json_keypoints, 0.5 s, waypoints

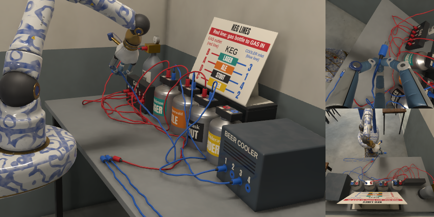R 475 269 1060, -3 59 -81, 100 3 -1, 0, tips 0 -10 147, 8 6 145, -3 3 146. Base. Camera -122 -1206 1478, 45 83 -33, 89 -46 6
{"arm": {"points": [479.2, 198.6, 1156.7, 465.4, 268.8, 1059.9, 485.6, 269.5, 1059.6], "thumb": [0.0, -10.4, 146.6], "index": [7.9, 6.2, 145.1], "middle": [-2.7, 2.8, 146.3]}, "base": [0.0, 0.0, 0.000]}

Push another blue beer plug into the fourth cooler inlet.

{"arm": {"points": [474.5, 183.6, 1161.3, 464.5, 252.9, 1063.3, 484.5, 252.4, 1062.9], "thumb": [0.0, -6.4, 144.5], "index": [6.9, 3.3, 144.0], "middle": [1.4, -1.2, 143.3]}, "base": [0.0, -0.2, 0.000]}
